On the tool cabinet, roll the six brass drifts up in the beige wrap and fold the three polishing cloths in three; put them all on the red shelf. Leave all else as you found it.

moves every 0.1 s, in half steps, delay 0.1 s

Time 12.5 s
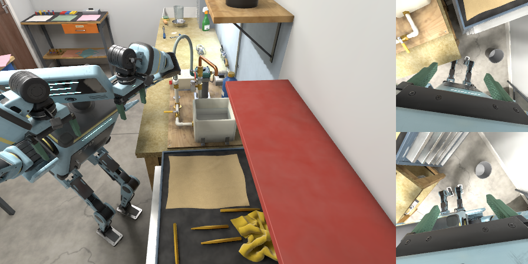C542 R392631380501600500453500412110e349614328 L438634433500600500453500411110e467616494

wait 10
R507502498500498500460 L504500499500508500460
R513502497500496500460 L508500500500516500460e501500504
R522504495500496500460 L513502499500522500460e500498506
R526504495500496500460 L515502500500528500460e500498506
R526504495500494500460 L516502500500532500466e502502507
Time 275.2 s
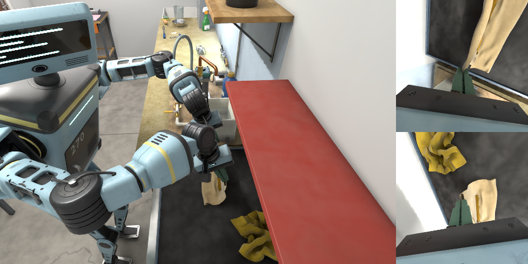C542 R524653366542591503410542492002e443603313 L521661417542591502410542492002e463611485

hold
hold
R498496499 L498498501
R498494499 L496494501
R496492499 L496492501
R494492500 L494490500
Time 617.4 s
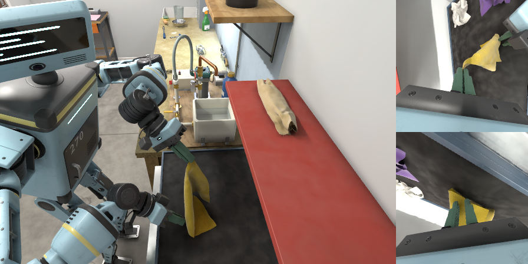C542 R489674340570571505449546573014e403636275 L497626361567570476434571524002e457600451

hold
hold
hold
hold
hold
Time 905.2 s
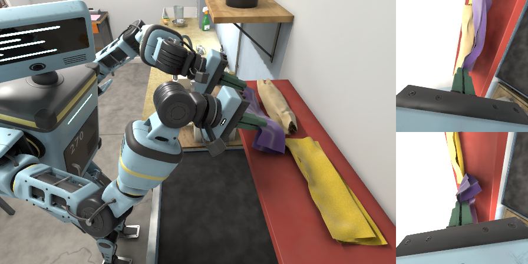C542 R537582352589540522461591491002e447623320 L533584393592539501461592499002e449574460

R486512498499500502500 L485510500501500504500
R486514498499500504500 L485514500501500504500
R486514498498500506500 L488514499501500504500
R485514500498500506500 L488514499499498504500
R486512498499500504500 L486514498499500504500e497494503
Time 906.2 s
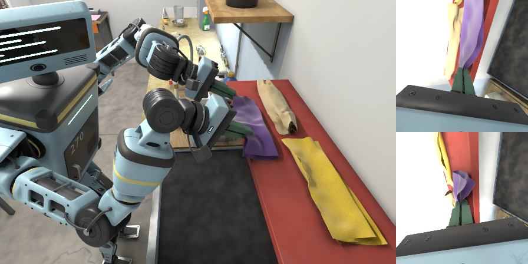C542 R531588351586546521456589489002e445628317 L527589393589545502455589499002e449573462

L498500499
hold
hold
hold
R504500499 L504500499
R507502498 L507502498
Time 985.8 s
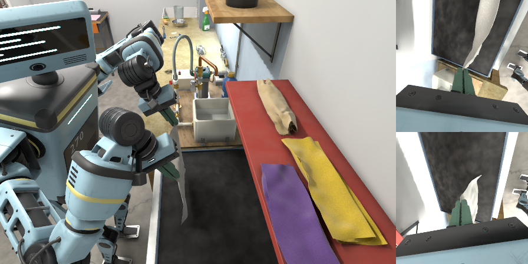C542 R486622345544589511414546478002e429626292 L482622399546589503411546494002e452578473

hold
hold
hold
hold
hold
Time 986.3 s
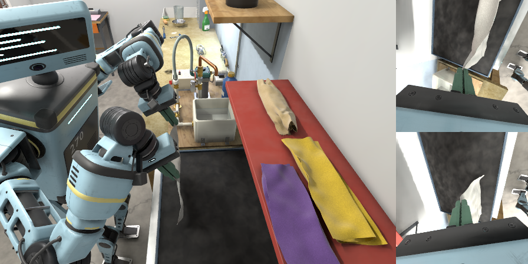C542 R486622345544589511413545478002e429626292 L482622399546589503411546494002e452578473

hold
hold
hold
hold
hold
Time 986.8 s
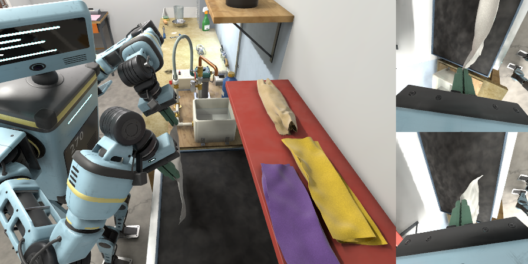C542 R486622345544589511413545478002e429626292 L482622399546589503411546494002e452578473

hold
hold
hold
hold
hold
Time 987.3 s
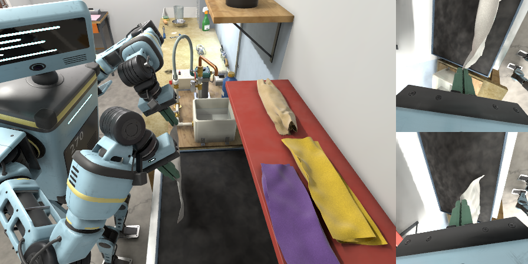C542 R486622345544589511413545478002e429626292 L482622399546589503411546494002e452578473

hold
hold
hold
hold
hold
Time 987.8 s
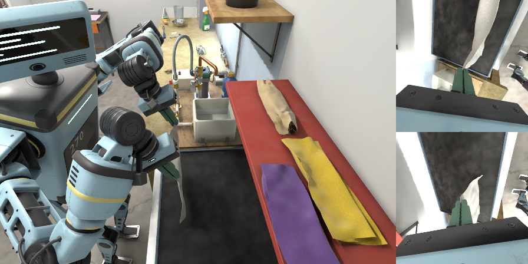C542 R486622345544589511413545478002e429626292 L482622399546589503411546494002e452578473

hold
hold
hold
hold
hold
hold
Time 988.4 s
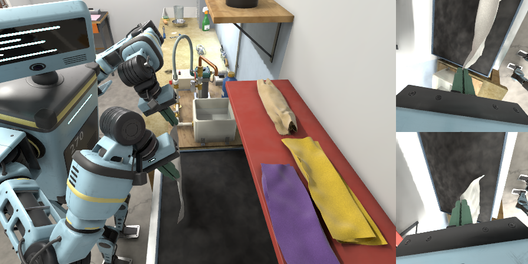C542 R486622345544589511413545478002e429626292 L482622399546589503411546494002e452578473

hold
hold
hold
R504500499 L506500500
R508502500e497490495 L510502501499498502500
R512504501e496486493 L514504502
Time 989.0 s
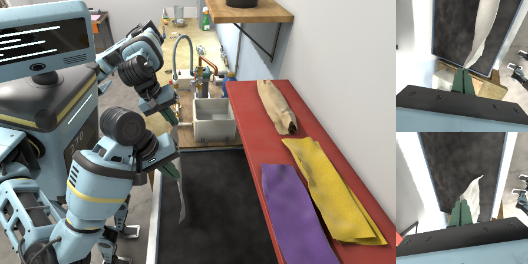C542 R487622345544589511413545478002e429625292 L483622399546589503411546494002e453578473

R515504500e497488495 L516506502
R513510499e495494495 L514510502
R506516500e492496492 L508516502
R498520499e489498489 L498520499
R492518500e485498486 L490518499
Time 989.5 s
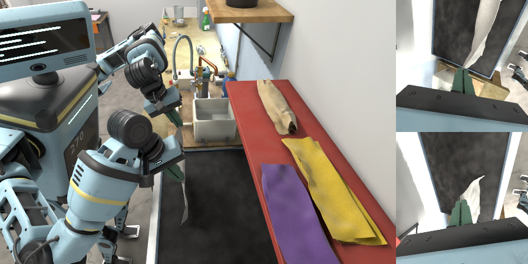C542 R490625345544589511413545478002e427624290 L486625399545589504411545493002e454580473

R485514500e484496483 L486514498
R482512499e484496483 L484514500
R482512499499498502500e483496485 L482512499499500502500
R482510499e483494487 L482510499
R480512499499498502500e485498488 L480512499499500502500
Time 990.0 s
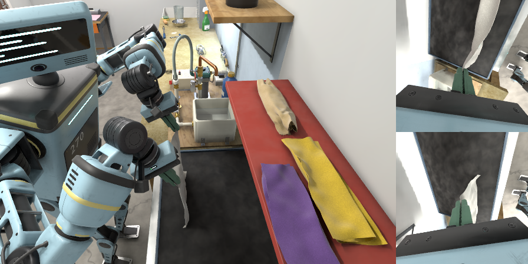C542 R486629345543589511413545478002e423622286 L482629399545589503411545493002e454581474

R480514497501500504500 L480514499499500504500
R480512497501500504500 L482510497
R482508499499498504500 L482508499499500502500
R484510500 L482510499501500502500
R486508498 L486508498
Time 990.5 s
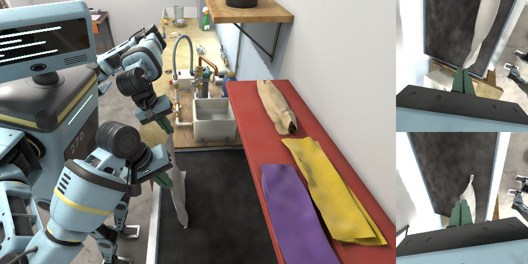C542 R480632344541591511412542476002e420623284 L477632398543590503410543493002e455582474

R488506499 L488506499499500502500
R492504500 L492504500
L496502499499500502500
L500502500
hold
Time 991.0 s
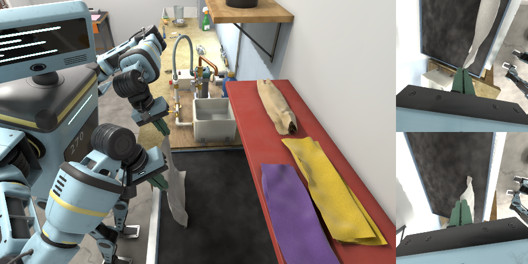C542 R478633344541591511412542476002e419624283 L474633398542591503409542493002e455582473

hold
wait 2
R492504500 L494502500
R486508498499498502500 L485506500
R480510499 L478510498
R476512498499498504500 L474512497501502502500
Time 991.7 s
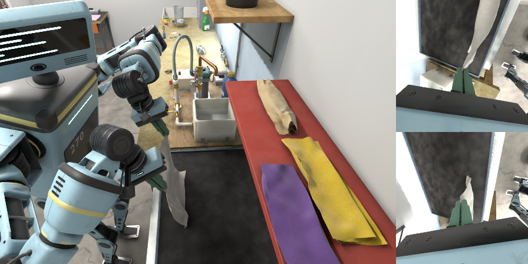C542 R476634344540591511412541476002e417624282 L473634398542591503409542493002e455582473

R474514497 L473514499501502504500
R471514499499498504500 L471514499499500504500
R469514498498498506500 L471514499499500504500e500500494
R469512498498500506500 L469514498500500506500e498496493
R469512498 L469514498500500506500
